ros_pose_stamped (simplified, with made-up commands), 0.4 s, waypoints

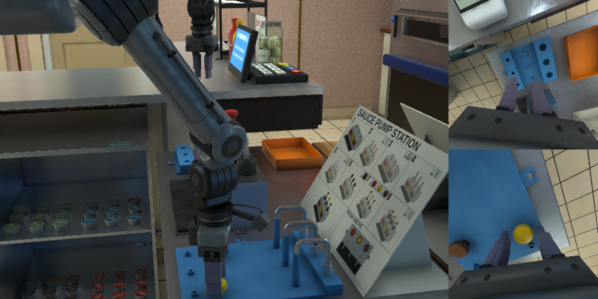R 330 -436 29, 0 0 -100, -27 -96 0, 52. L 416 385 275, 0 0 -100, 86 -51 0, 26. Base. Camera 217 -1286 561, 15 94 -31, 99 -16 -2
right_pose: {position: {x: 0.3305, y: -0.4358, z: 0.0291}, orientation: {x: -0.991, y: 0.135, z: 0.001, w: 0.001}}
right_gripper: {position: 0.0520}
left_pose: {position: {x: 0.4157, y: 0.3846, z: 0.2750}, orientation: {x: -0.868, y: -0.497, z: 0.000, w: 0.001}}
left_gripper: {position: 0.0256}
base: {forward: 0.0000, left: 0.0000, turn_left: 0.000}

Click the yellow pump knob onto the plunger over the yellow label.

right_pose: {position: {x: 0.3306, y: -0.4355, z: 0.0249}, orientation: {x: -0.991, y: 0.135, z: 0.000, w: -0.001}}
left_pose: {position: {x: 0.4157, y: 0.3844, z: 0.2752}, orientation: {x: -0.868, y: -0.497, z: 0.000, w: 0.001}}
base: {forward: 0.0000, left: -0.0001, turn_left: 0.000}
